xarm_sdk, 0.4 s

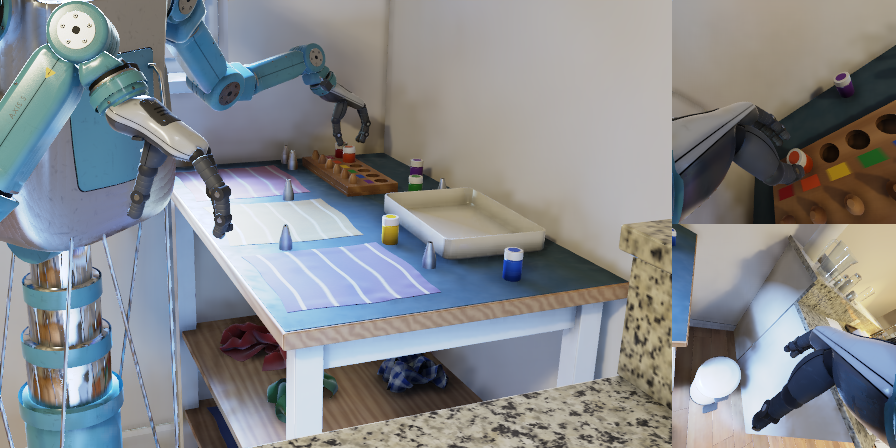R 401 -250 214, 0 0 -100, 100 0 0, 96, tips 15 -12 123, 21 106 124, 4 106 125. L 173 820 78, 6 0 -100, -55 -83 -4, 44, tips 15 -17 124, 21 -76 126, 4 -76 125. Base. Camera 928 -1029 508, -37 88 -31, 92 40 2
right.set_servo_cartesian([401.1, -249.5, 214.5, -180.0, 0.0, 90.0])
right.set_gripper_position(850)
right.move_thumb(15.0, -12.0, 123.1)
right.move_index(21.2, 105.6, 124.3)
right.move_middle(4.0, 106.3, 125.3)
left.set_servo_cartesian([173.1, 819.9, 78.0, -177.7, -2.9, -33.8])
left.set_gripper_position(388)
left.move_thumb(15.2, -17.3, 124.5)
left.move_index(20.9, -76.2, 125.7)
left.move_middle(3.9, -76.0, 125.2)
base.move(0.0, 0.0, 0.0)

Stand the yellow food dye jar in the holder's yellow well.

right.set_servo_cartesian([401.1, -249.6, 214.5, -180.0, 0.0, 90.0])
left.set_servo_cartesian([199.2, 774.6, 108.9, -178.4, -2.3, -37.0])
left.move_thumb(15.4, -17.3, 124.5)
left.move_index(20.8, -75.6, 125.7)
